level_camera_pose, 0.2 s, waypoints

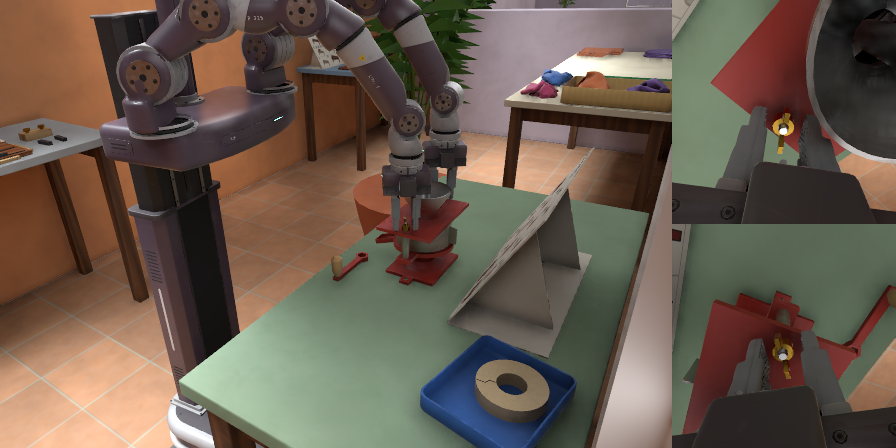R 127 469 938, 1 100 0, -100 1 3, 29. L 232 469 1090, 0 100 0, -100 0 1, 29. Base. Camera 622, -2 44 90, 100 4 0
R532617484501600500400501503029 L558617523500600500400500501029 B500500500

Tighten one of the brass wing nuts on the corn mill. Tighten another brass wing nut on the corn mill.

R532612484500600500404500471029 L558613522500600500405499469029
